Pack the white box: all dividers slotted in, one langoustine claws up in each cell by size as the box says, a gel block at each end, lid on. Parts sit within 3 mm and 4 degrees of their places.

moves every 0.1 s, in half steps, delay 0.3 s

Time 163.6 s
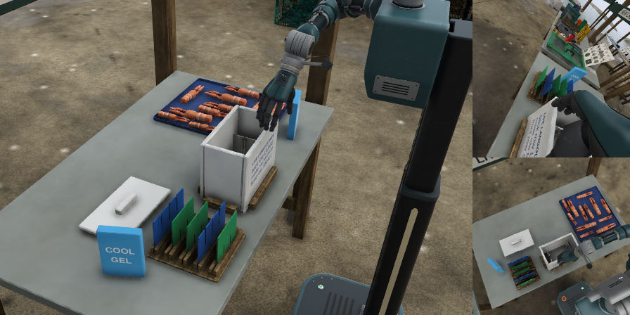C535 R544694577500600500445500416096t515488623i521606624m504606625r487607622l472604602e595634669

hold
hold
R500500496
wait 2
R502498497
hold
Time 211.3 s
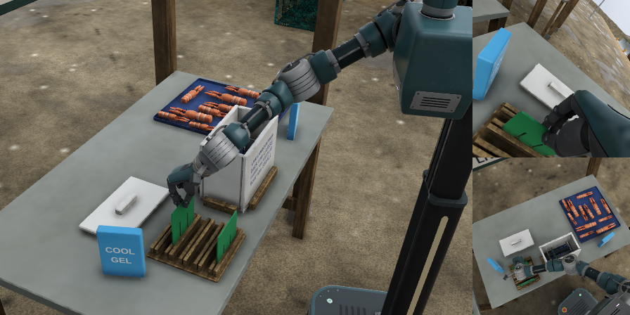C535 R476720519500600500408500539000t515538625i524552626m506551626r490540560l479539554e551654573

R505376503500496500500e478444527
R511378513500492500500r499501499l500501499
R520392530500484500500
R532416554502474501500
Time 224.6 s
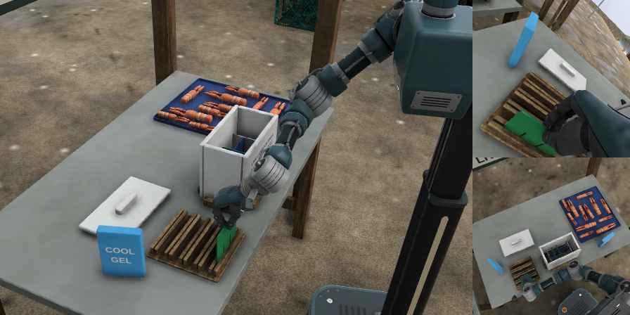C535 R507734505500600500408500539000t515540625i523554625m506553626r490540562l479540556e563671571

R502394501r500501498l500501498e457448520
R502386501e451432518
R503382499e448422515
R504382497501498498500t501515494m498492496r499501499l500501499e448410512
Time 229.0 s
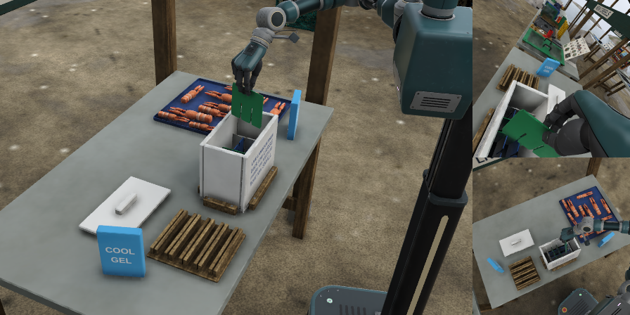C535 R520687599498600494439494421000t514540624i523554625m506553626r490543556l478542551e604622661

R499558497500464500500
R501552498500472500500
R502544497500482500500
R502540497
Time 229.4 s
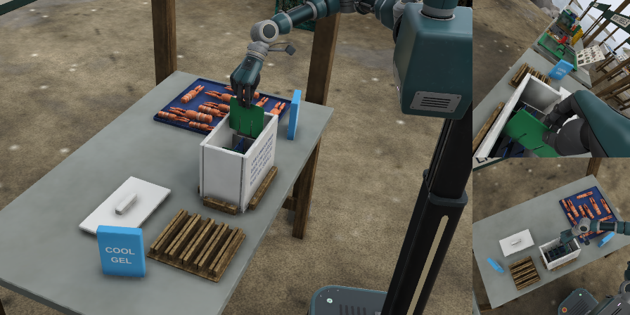C535 R520699599499600494457494410000t514540624i523554625m506553626r490543556l478542551e598628659

R501542498
R501546498
R501552498t499514495i499493497m500493497
R501554498e488518489
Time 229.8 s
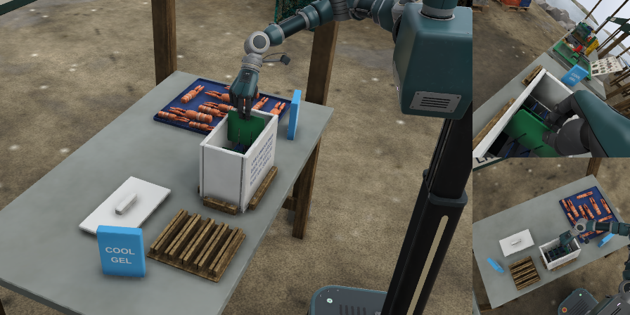C535 R520707599500600494465494407000t515540624i523554625m506553626r490543556l478542551e595632657

R499554497502500501500e484516487
R499554497510500499500e479518484
R498556495516500495500e471516482
R498554495520500493500e468514480
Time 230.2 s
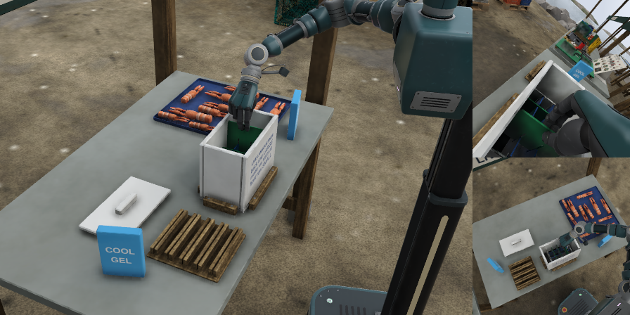C535 R520718599500600494465494407000t514540624i523553625m506553626r490543556l478542551e593636654

R498548495517500494500
R499540497511500497500
R501530498
R501516498
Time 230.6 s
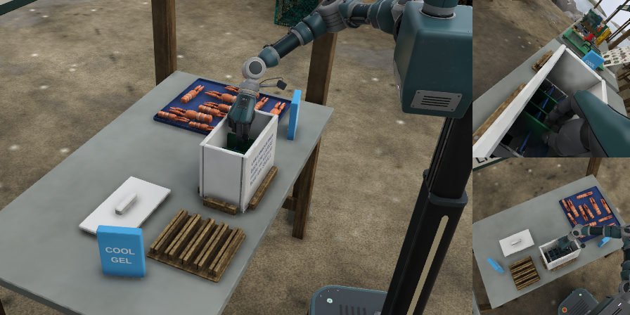C535 R520729598504600504465505406000t514540625i523554625m506553626r490543556l478542551e587639651

hold
hold
Rt499511496i499495498m500495497
Rt500504499i500498499m500498499
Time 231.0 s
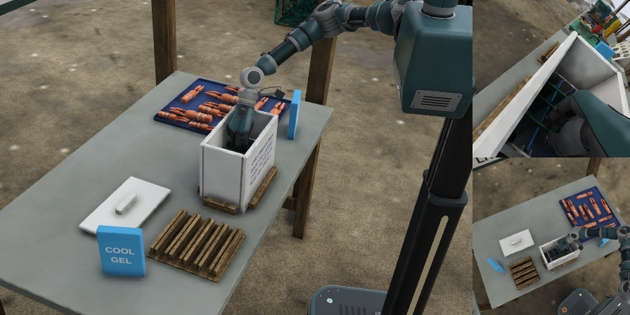C535 R520734598505600507465508407000t515540625i523554625m506553626r490543556l478542551e586641649

Rt500499500i500501500m500501500
Rt500499500i500501500
Rt499498500i500502500m500502500
R503500499t499498500i500502500m500503500
Rt500495500i500506500m500507500r500499501l500499501
Rt500493499i500508500m500508499r500499502l500499504
Ri500505500r500498506l500499503
Rm500503500r500499504l501499506
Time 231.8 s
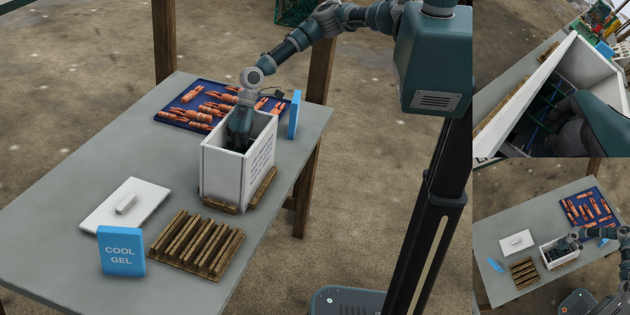C535 R520734599504600507465508407005t514536625i524557625m507556626r490543556l478541551e586641649

R502496497i500501500r500498504
R502486497r500498503l501499504
R502470497r500499503
R501442498l500500501
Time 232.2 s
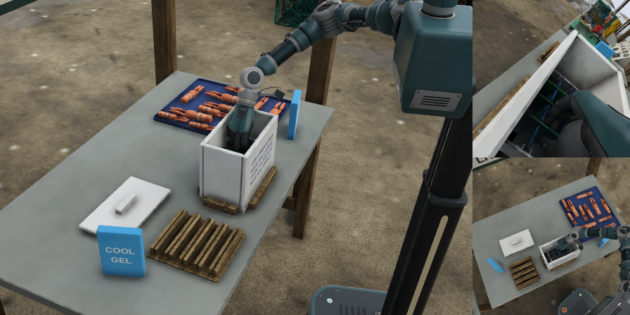C535 R520734599504600507465508407017t514530624i524563625m507562625r490541561l479540557e586641649

R503418499
R501398498r500501501e515452522
R504394497r500501501e512446520
R504396497r500501501e514456517
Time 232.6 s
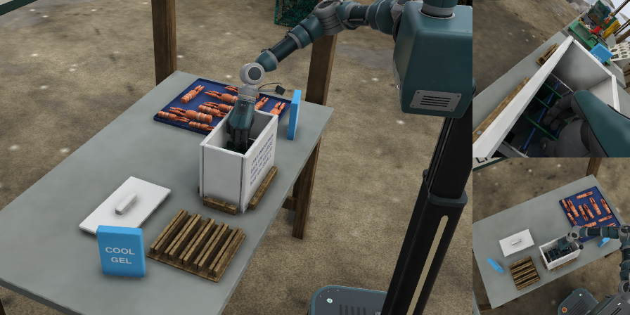C535 R520726599504600507465508407018t515530624i524563625m507563625r490539564l479539560e588636652

R504406497e517466514
R504430497e513478510
R502454497e504484505
R502478497
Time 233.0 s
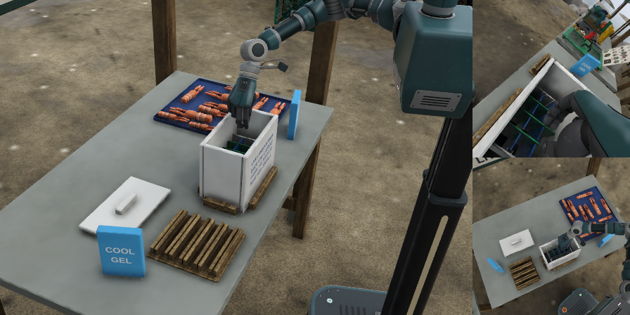C535 R520704599504600507465508407018t515530624i524564625m507563625r490540566l479539560e592627656

hold
hold
hold
Rt500499501i500502501m500499499
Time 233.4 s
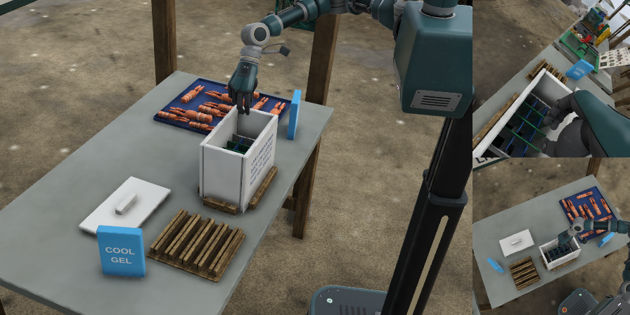C535 R520698599504600507465508407018t515530624i524564625m507563625r490540566l479539560e592625657

Rt500490502i499512503m499492494
Rt500476502i497527502m498482477
Rt501465500i495534499m499483463
Rt501469497i495528496m500492462
Rm501498478
Rt500492498i496505498m501500489
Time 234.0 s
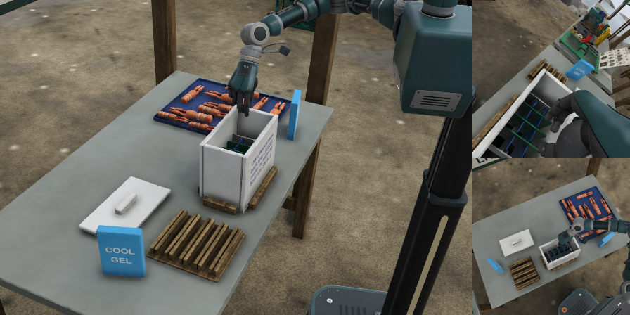C535 R520698599504600507465508407046t515507627i521591628m505545601r490540566l479539560e592625657

Ri497502499m501499494
hold
B501499500
B501495502
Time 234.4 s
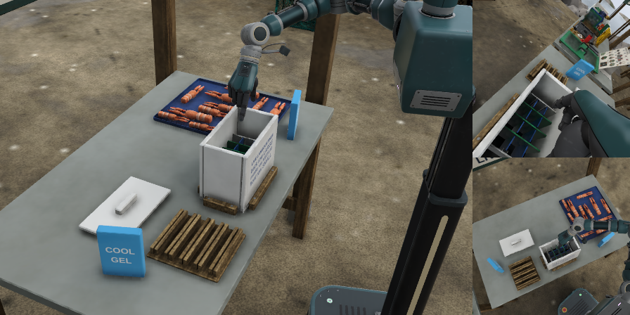C535 R520698599504600507465508407071t515488623i516605624m506544576r490540566l479539560e592625657

B503489505
B504482508
B506476510
R500500500 B507470511
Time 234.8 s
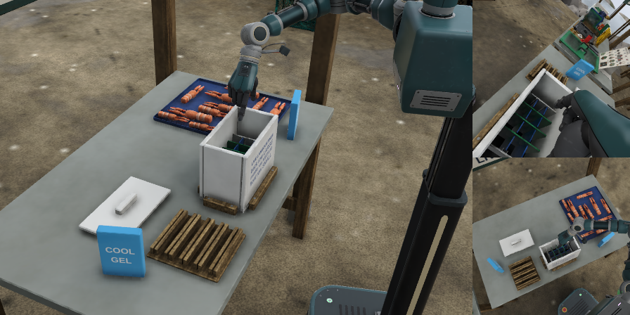C535 R520698599504600507465508407072t515488623i515606624m507543574r490540566l479539560e592625658

B508465514
B509461516
B510457518
B512454519
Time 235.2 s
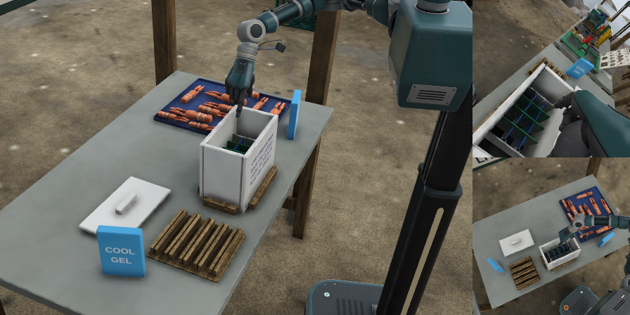C535 R517698606504600507468508406072t515488623i515606624m507543574r490540566l479539560e587625668

B512451520
B513449521
B513448521
B514447522
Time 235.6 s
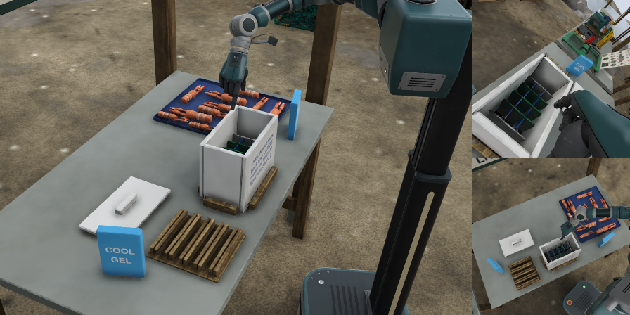C535 R511698620504600508473508404072t515488623i515606624m507543574r490540566l479539560e577625684

B513447522
B513448522
B512450521
B512452520
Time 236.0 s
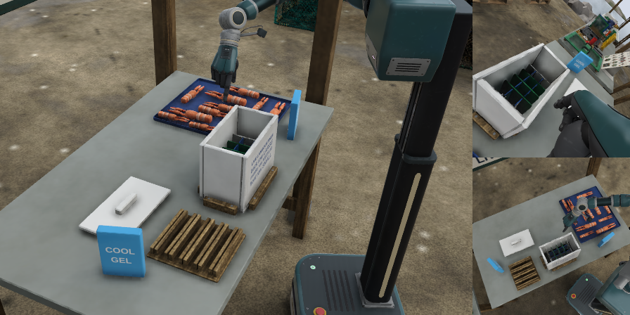C535 R504698632503600508478508403072t515488623i515606624m507543574r490540566l479539560e566625702

B511454518
B511458517
B509462515
B508467514
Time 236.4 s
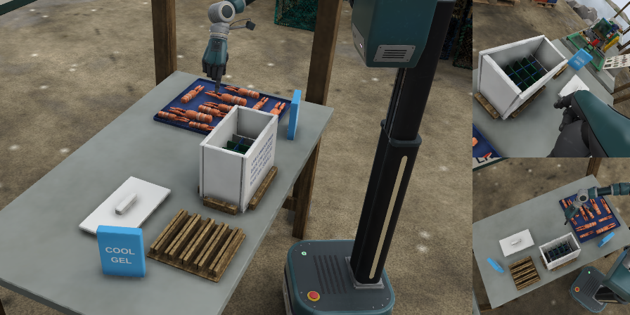C535 R496698645503600508484508402072t515488623i515606624m507543574r490540566l479539560e554625718

B507472512
B506477509
B504483507
B502489504
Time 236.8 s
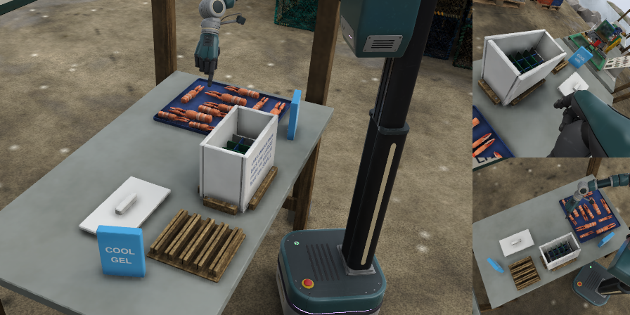C535 R490698654503600508488508401072t515488623i515606624m507543574r490540566l479539560e545625729

hold
hold
hold
hold
